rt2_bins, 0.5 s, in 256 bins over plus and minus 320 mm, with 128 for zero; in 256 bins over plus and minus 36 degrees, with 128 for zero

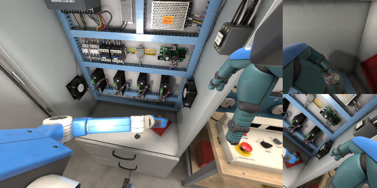R 292 -93 1336, 0 0 -100, 100 0 0, 96, tips 15 -12 123, 21 106 124, 4 106 125. L 533 2 891, 74 4 -67, -5 100 0, 21, tips 15 -29 124, 21 -64 126, 4 -65 126. Base. Camera 132 19 1492, 69 17 -70, 24 -97 0

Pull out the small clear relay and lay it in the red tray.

0 128 128 128 128 128 128 0 128 128 128 128 128 128 128 128 128 147 122 86 128 128 128 240 128 128 128 128 128 128 128 128 128 128 128 128
